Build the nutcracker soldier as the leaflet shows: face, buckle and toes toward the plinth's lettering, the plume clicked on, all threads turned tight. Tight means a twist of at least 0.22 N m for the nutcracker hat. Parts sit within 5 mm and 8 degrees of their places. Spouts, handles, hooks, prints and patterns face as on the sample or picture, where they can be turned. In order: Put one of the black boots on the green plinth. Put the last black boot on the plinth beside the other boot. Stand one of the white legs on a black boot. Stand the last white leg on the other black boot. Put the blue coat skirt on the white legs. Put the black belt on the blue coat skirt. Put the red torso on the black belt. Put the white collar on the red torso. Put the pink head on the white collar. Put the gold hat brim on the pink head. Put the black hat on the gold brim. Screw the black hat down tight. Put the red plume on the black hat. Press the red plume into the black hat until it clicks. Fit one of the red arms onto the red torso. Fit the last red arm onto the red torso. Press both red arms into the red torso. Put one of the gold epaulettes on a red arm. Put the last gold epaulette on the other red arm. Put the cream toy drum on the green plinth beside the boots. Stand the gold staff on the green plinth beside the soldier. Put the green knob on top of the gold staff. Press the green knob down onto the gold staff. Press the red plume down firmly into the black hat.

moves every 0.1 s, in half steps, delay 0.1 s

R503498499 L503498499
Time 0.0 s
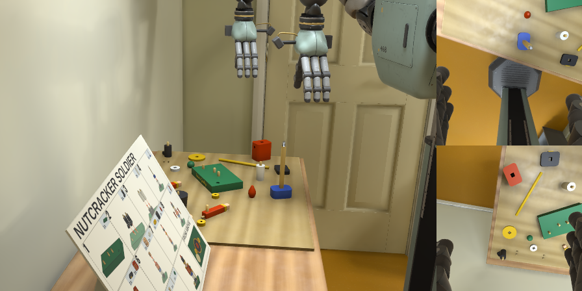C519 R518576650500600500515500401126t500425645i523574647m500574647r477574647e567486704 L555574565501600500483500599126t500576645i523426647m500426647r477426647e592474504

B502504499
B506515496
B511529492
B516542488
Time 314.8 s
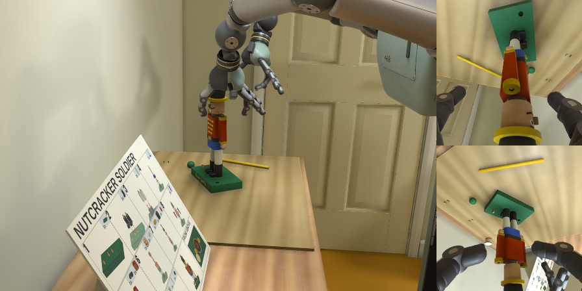C519 R522591642476587456588500452045t500467629i523602629m500530631r477602629e606535704 L504596590496592540401501488108t500561647i523397629m500435648r477399631e544510497

Lt500510498m500495499
Lr500499499
hold
L504502495502498501500
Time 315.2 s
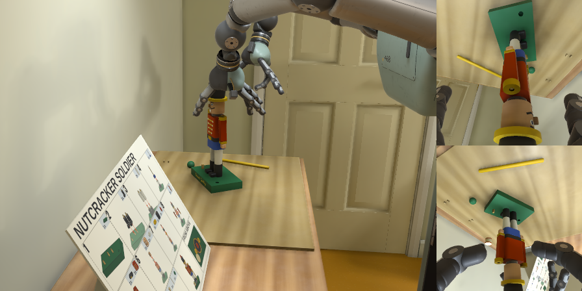C519 R522591642476587456588500452045t500467629i523602629m500530631r477602629e606535704 L504596590496592540401501488126t500575645i523397629m500426647r477397629e544510497

L505508493506494502500t500499500m500502500
L506516490512488503500t500495500m500505500e497518464
L508522486518484503500t500492500m500508500
L509530482524482505500t500490499m500510499
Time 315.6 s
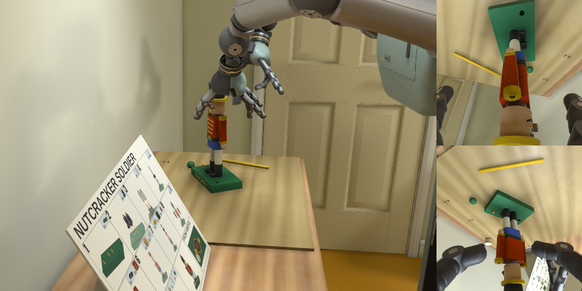C519 R522591642476587456588500452045t500467629i523602629m500530631r477602629e606535704 L504598589492589545402500481125t500572646i523397629m500430647r477397629e544512493

L512536481526480504500t500490499m500511499
L511534483526480504500t500492499m500511499
L510530485525480503500t500493500m500511500
L510524487521484502500t500494500m500511500
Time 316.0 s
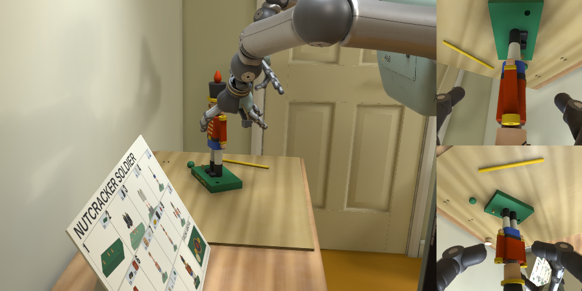C519 R522591641476587456588500452045t500467629i523602629m500530631r477602629e606535704 L506607585480578560406503465099t500561645i523397629m500444646r477397629e544526475

L507518488517488500500t500493500m500511501
L506512491513492501500t500493499m500512500
L504506495t500492499m500512500
L501502496t500492500m500512500
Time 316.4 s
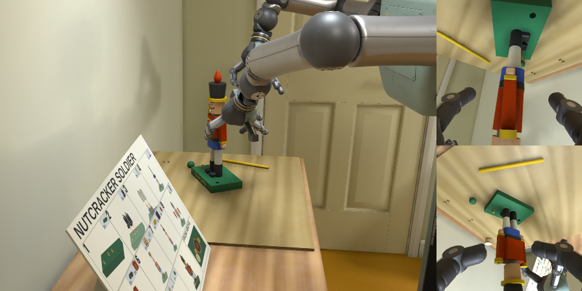C519 R522591642476587456588500452045t500467629i523602629m500530631r477602629e606535704 L507609584476572565409506460081t500554645i523397629m500456647r477397629e546532469

L503500497502500501500t500491500m500512500
Lt500491500m500512500
L503498499500500500500t500491500m500512500
Lt500491500m500510500
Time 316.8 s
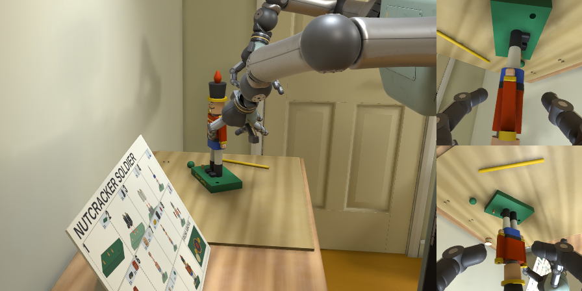C519 R522591642476587456588500452045t500467629i523602629m500530631r477602629e606535704 L507610584475572565409506460059t500546645i523397629m500469647r477397629e546533468

Lt500490500m500505500
Lt500489500m500504500
Lt500488500
Lt500488500
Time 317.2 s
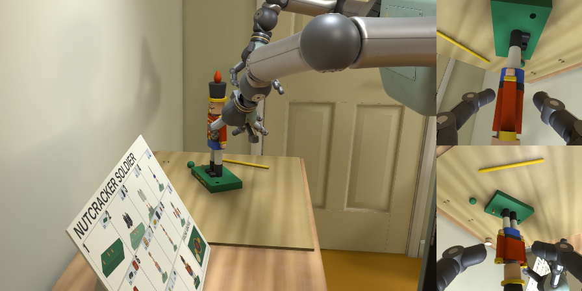C519 R522591642476587456588500452045t500467629i523602629m500530631r477602629e606535704 L507610584476572565409506460041t500535645i523397629m500477647r477397629e546532469

Lt500497499i500501501m500506498
Lt500499500i500500501m500501500
L499504504t500498500m500499500
L496510511t500495500
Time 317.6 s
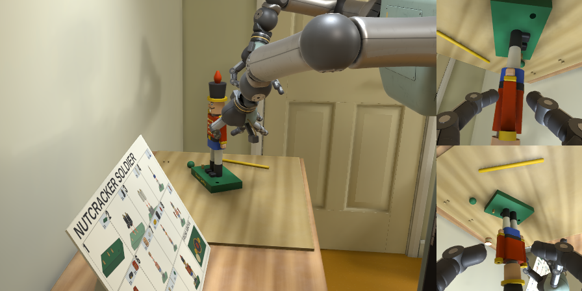C519 R522591642476587456588500452045t500467629i523602629m500530631r477602629e606535704 L507610584476572565409506460031t500529645i523397629m500480646r477397629e546532469

L496512516501500498500
L496510516499500497500t500495499m500507498r500501501
L498506510t500489496i500502502m500519493r500506505
Lt500499500i500499499m500500501r500499500
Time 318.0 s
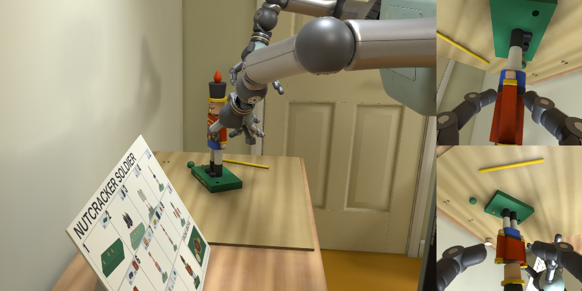C519 R522591642476587456588500452045t500467629i523602629m500530631r477602629e606535704 L506613588477572565409507460021t500523644i523399631m500484644r477399630e544534473

Lm500494502r500499499
Lt500504502m500488504
Li500498498m500494501
hold
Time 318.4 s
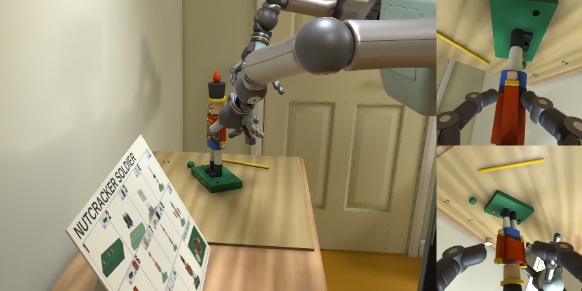C519 R522591641476587456588500452045t500467629i523602629m500530631r477602629e606535704 L506613588477572565409507460027t500523645i523399631m500479647r477398629e545534473

hold
Li500497497
hold
L501500498
L499506504
L498512510t500499500i500498498m500501500
L500510511t500495500m500505500
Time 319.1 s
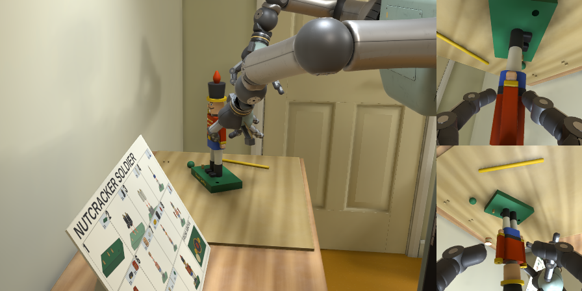C519 R522591642476587456588500452045t500467629i523602629m500530631r477602629e606535704 L505613588477572565409507460028t500524645i523399631m500478647r477398629e544535474

L499508508e495500513
Lt500495500m500505500
Lt500498500m500505500
Lt500501500m500505500
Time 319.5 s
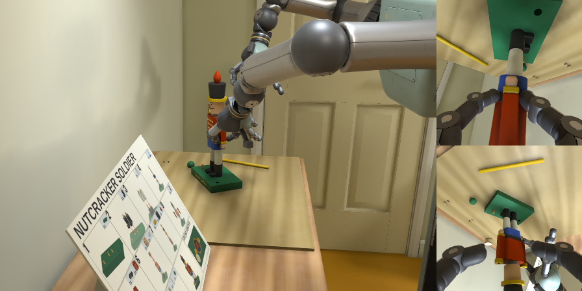C519 R522591642476587456588500452045t500467629i523602629m500530631r477602629e606536704 L504616590477573565409507460020t500520645i523400632m500482647r477398629e544535476

Lm500505500
L503498499499500502500t500499500m500501500
L501498498499500504500t500494498i500498498m500507497r500501501
L501498498498500506500t500488496i500501501m500515493r500505504
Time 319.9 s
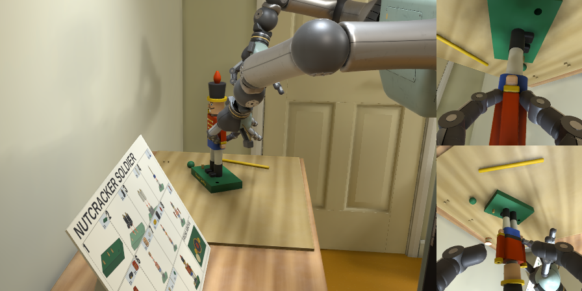C519 R522591642476587456588500452045t500467629i523602629m500530631r477602629e606536704 L505615590476573565409506460017t500520645i523400632m500485647r477398629e544535476

L499498497497500507500t500488496i500505504m500516493r500506505
L499498497497500507500t500491497i500507505m500512495r500506505
Lt500491497i500507505m500513495r500506505
Li500507505r500506505
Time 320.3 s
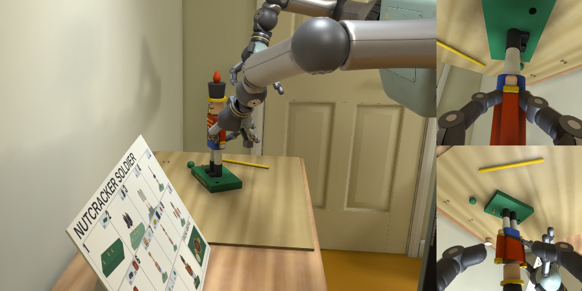C519 R522591642476587456588500452045t500467629i523602629m500530631r477602629e606536704 L504615590473573563408501460013t500518645i523405635m500487646r477403633e543535477

Li500507504r500507505
Li500507504r500507504
Li500505503r500506504
Li500506503r500506504
